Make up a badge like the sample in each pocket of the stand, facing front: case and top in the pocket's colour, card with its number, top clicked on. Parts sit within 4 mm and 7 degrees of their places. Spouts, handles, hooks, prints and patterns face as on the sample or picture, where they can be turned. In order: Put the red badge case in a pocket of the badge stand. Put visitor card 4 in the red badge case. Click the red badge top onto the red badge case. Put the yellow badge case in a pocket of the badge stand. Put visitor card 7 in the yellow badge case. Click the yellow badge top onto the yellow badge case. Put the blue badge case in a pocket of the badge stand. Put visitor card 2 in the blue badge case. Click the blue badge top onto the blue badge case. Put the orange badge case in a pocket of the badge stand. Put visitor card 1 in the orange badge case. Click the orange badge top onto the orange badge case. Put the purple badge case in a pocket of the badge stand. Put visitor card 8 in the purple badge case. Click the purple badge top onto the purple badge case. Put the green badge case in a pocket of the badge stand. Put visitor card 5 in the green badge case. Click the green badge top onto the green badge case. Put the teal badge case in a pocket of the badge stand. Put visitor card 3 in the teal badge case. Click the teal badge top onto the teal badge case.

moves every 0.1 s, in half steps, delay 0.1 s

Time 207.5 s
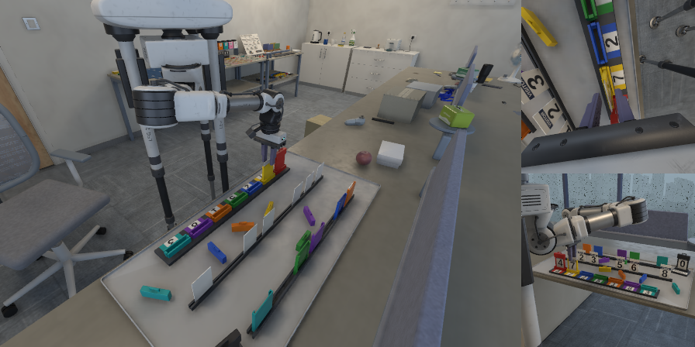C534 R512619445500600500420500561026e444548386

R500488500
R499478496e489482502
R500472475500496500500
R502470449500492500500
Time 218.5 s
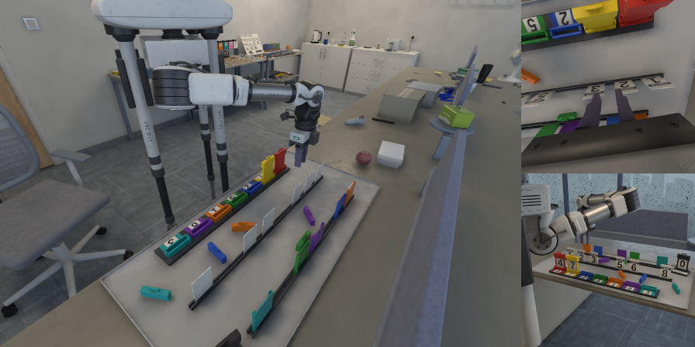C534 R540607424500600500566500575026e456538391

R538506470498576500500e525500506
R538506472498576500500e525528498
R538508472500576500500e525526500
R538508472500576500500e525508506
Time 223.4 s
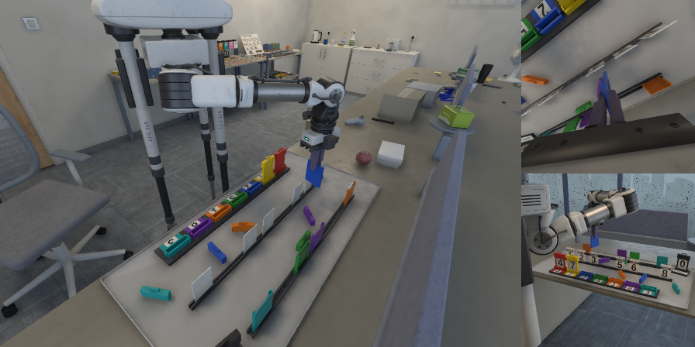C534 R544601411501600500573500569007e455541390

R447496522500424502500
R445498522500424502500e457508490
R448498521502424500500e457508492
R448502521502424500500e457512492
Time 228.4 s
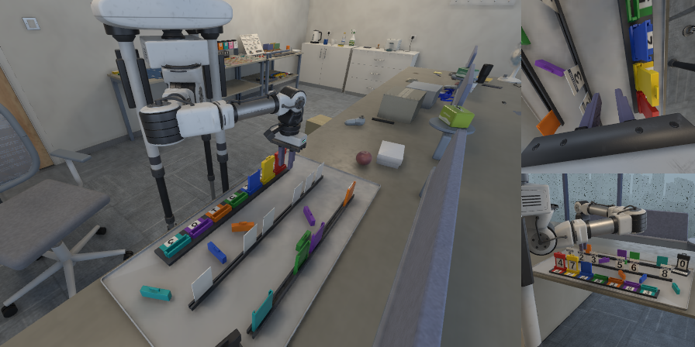C534 R531612429500600500421500561026e452557386

R590508503e580504519
R578512502e569504521
R555516501
R527520500
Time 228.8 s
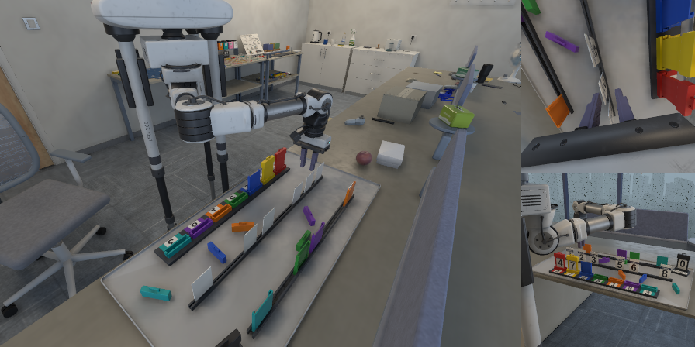C534 R548615430500600500421500561026e467558390

R506518499
R500508500500502500500
hold
R500500500500500500500
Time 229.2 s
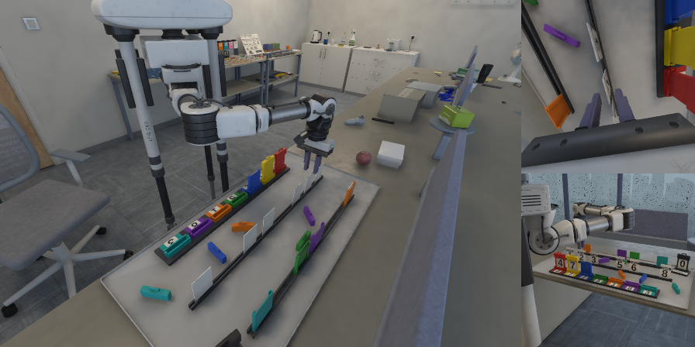C534 R549617430500600500421500561026e468559390

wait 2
R500508498
R500520498
R500524498
R500522500500500500474
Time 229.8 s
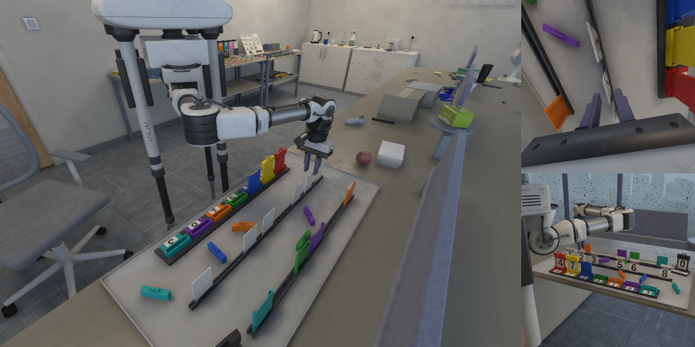C534 R549620430500600500421500561026e468561390

R500516500
R500510500
hold
hold
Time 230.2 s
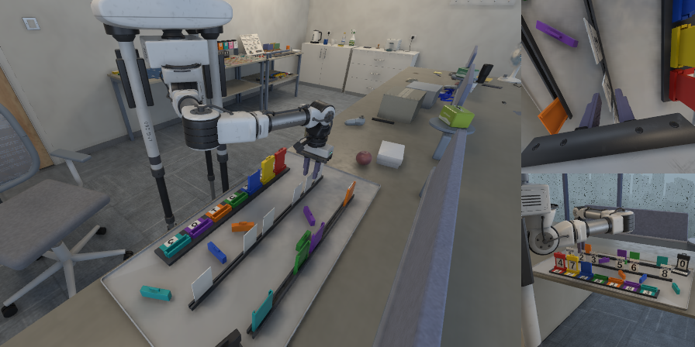C534 R549623430500600500421500561013e468563390

hold
hold
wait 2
R500488500
R500474500
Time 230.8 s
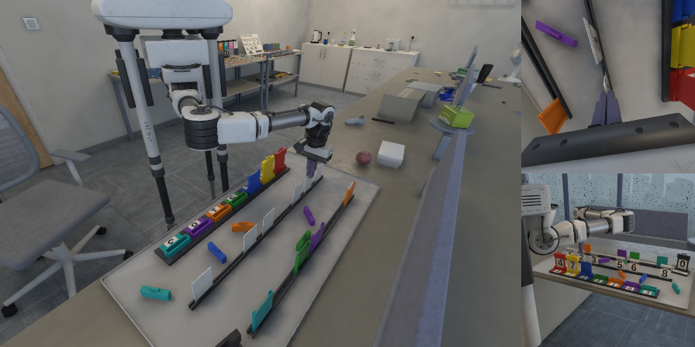C534 R549622430500600500421500561001e468562390

R494458499e492476498
R486446499e484468496
R461436499e465464492
R436436499e444466487
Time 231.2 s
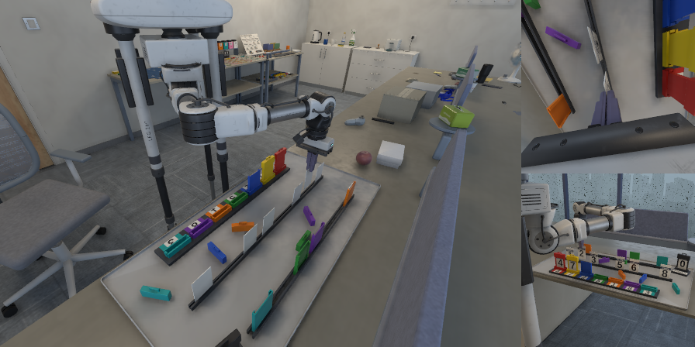C534 R547612430500600500421500561001e464556389

R418442497e429470485
R410452497e419476485
R404460496e413482487
R402466497502500500500e408490490
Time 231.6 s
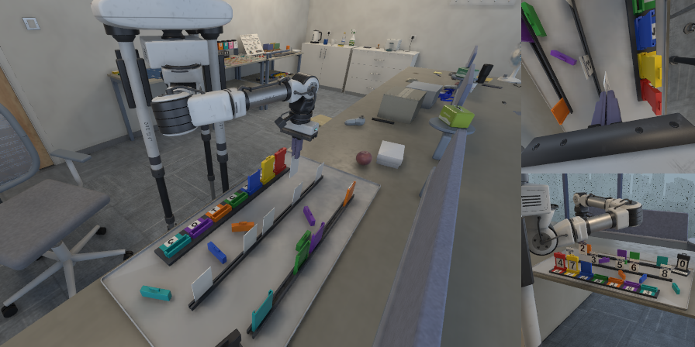C534 R529601429501600499421501561001e446550386

R400472499e404494496
R400480499
R408490497
R425500497
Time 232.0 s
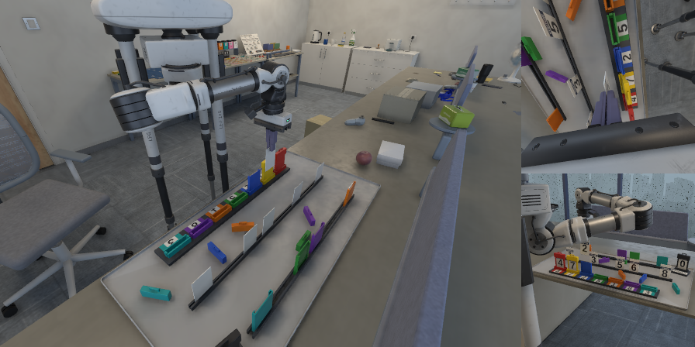C534 R507595428501600500421501561001e426551386

R453512499
R482518500
R498514501
hold
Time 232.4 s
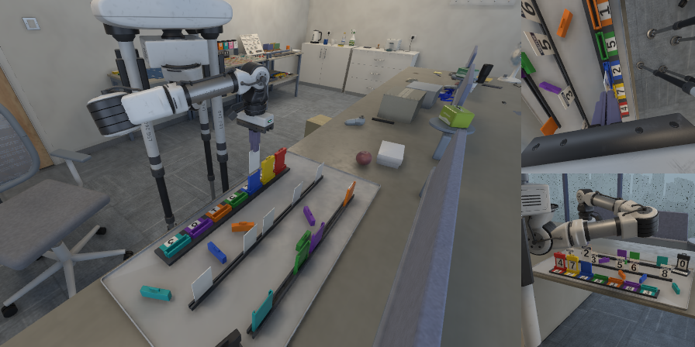C534 R499598428500600500421500561001e419553386

R500500500
hold
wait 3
R500502502500498500500
R497506503
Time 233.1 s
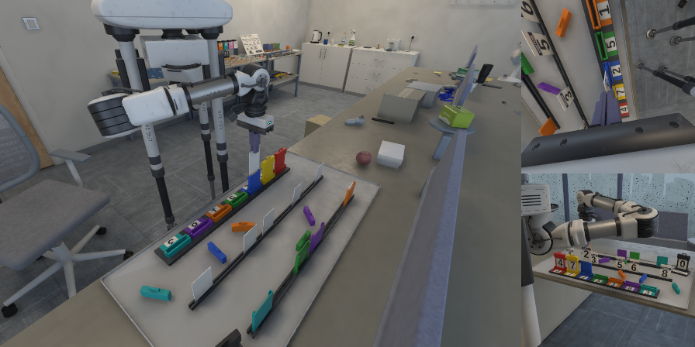C534 R499598428500600500421500561001e420553386

R498512501
R500518500
R500532500e496510499
R500546502e498514500
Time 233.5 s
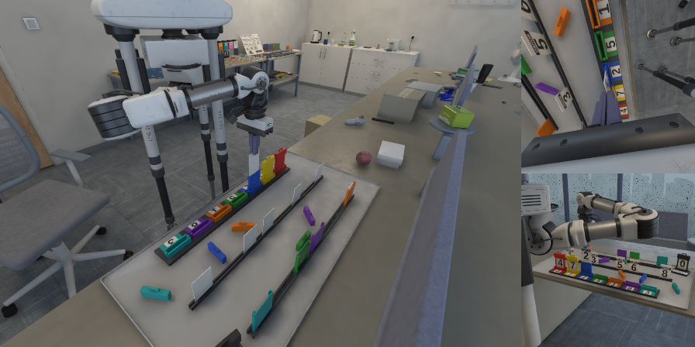C534 R499601428500600500420500560001e419555386

R500554502
R500558500
R500554500
R500544500
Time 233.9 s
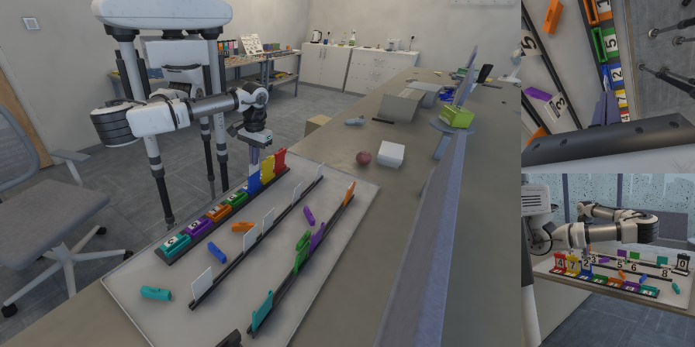C534 R499613428500600500420500561001e419561386

R500524500
hold
hold
R500500500500500500525
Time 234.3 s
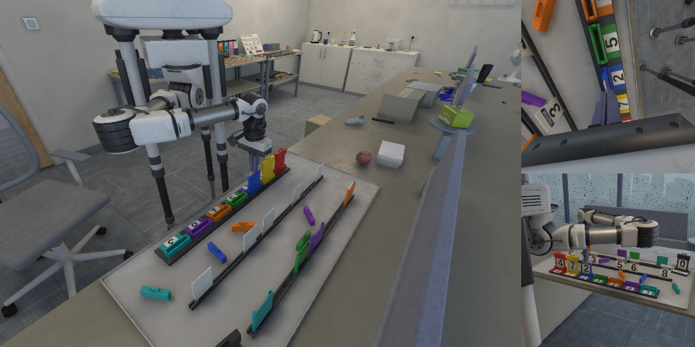C534 R499618428500600500420500560001e419563386

hold
hold
hold
hold
hold
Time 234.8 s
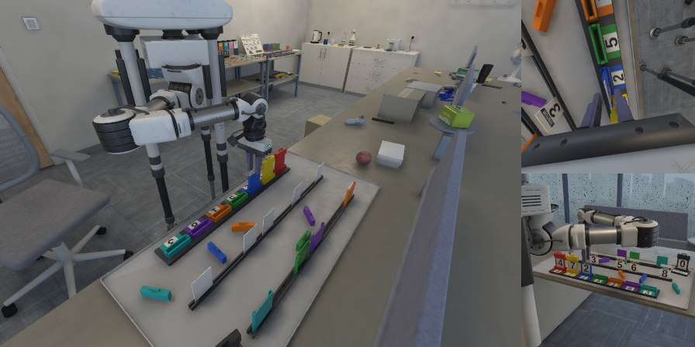C534 R499618428500600500420500560026e419563386

R500498500
R500488500
R497478493500498500500
R488476464500492500500
R479482433500480500500e441494513
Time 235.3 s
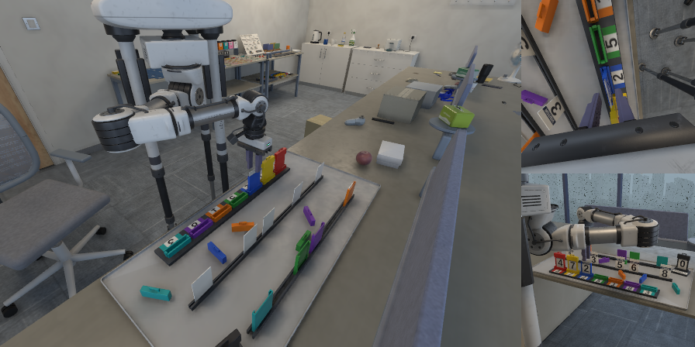C534 R498615427500600500419500559026e416562386

R471490413500458500500
R468494402500438500500
R467500398500428498500
R465504397498424500500e448520519
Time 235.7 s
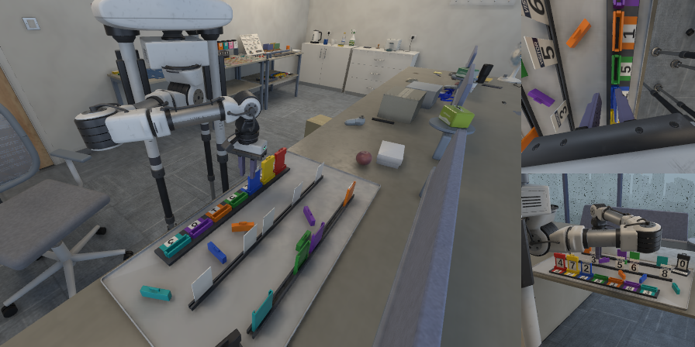C534 R492612408500600501404500528026e402566390

R465508397498422500500e457510518
R465512397500422500500e468508515
R467516396498422500500
R467520398498424500500
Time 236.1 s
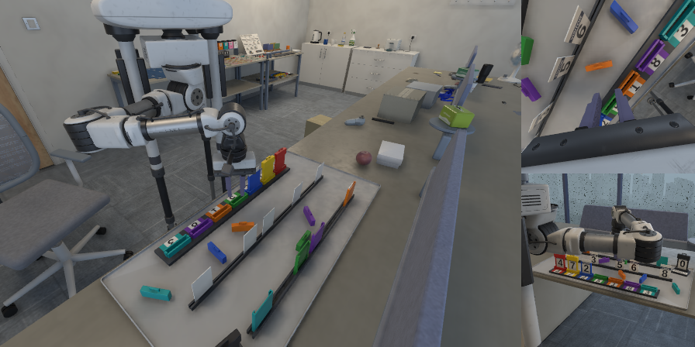C534 R484614385500600501404501471026e394568394

R466528401498432500500e488514507
R469536406498444500500e493508504
R474546420498466500500
R481554440498484500500
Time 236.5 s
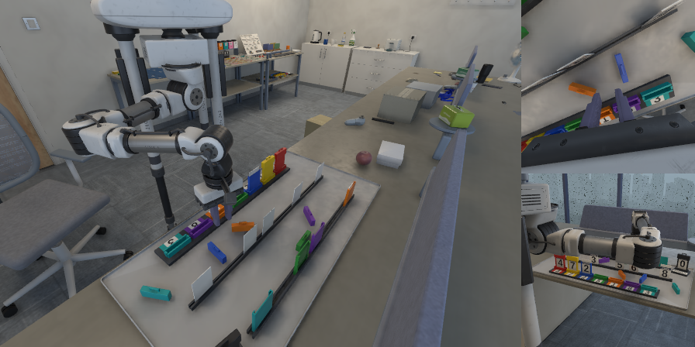C534 R477621364500600501427501432026e393572395

R491546467
R498534489
R502516500
hold
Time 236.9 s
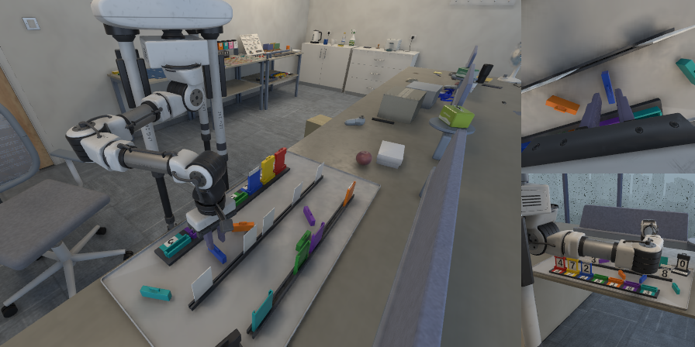C534 R476630358501600500430500429026e393576395

R500500500
hold
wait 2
R498510501
R498520501
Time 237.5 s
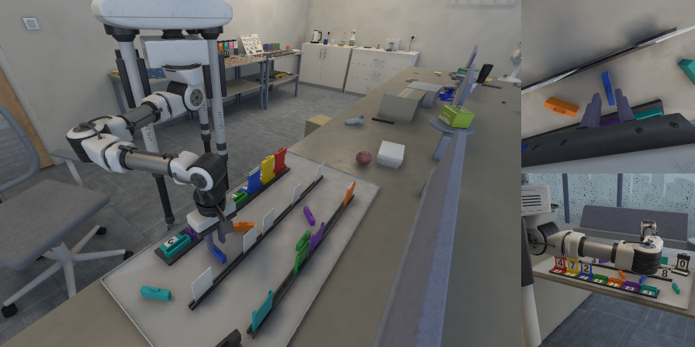C534 R476630358501600500430500429026e393576395

R498530500
R498534500500502500500
R500532500
R500524500500500500474
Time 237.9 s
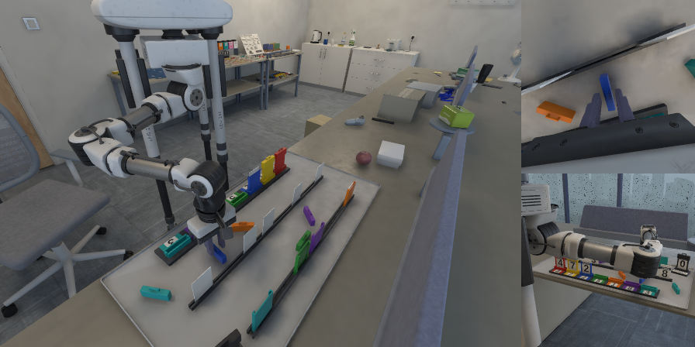C534 R475637358500600500429500429026e393580396

R500514500
R500508500
hold
hold
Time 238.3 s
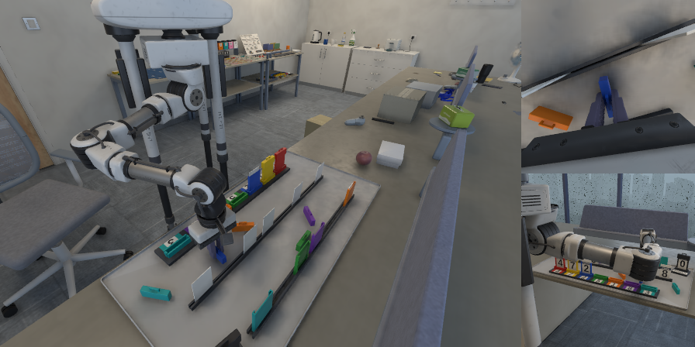C534 R475639358500600500429500429013e393581396

hold
R500492500
R501478502e499480498
R505456514500506500500
R510440527500514500500
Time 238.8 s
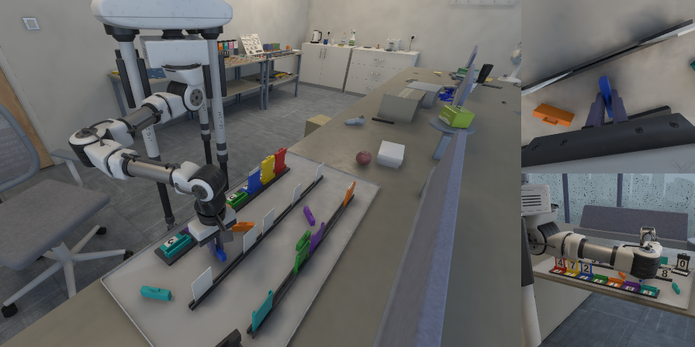C534 R476634359501600500428500431013e392578396

R517438549502532500500
R525440570502548500500
R530448583500560500500e505476495
R531456587500566502500
